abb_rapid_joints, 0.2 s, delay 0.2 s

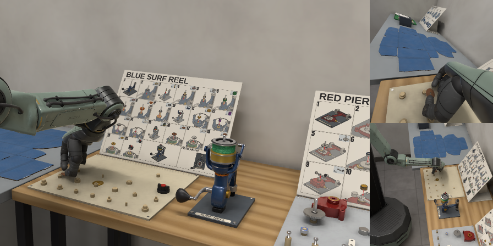R joints -42 18 68 38 -80 -59, 353 438 6, -24 -7 -97, -20 98 -2, 15, tips 23 32 129, 23 80 130, 8 52 89, -13 48 80. Torso joints 730. Base. Camera 360 -660 440, 28 93 -25, 96 -28 5
MoveAbsJ [-42.2,18.4,68.1,37.9,-80.0,-58.6], vmax, fine, tool0;
g_MoveTo 15.1;
Set_thumb [22.6,32.2,128.9];
Set_index [23.3,80.5,130.2];
Set_middle [7.9,52.4,89.5];
Set_ring [-13.4,48.5,79.5];
Set_torso [730.0];
Set_base [0.0,0.0,0.0];

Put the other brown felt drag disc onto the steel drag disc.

MoveAbsJ [-42.3,18.2,67.7,37.8,-79.4,-59.0], vmax, fine, tool0;
g_MoveTo 13.7;
Set_thumb [22.6,34.2,128.9];
Set_index [23.3,79.5,130.2];
Set_middle [7.9,52.4,89.3];
Set_ring [-13.3,48.5,79.6];
Set_base [0.1,0.0,0.0];
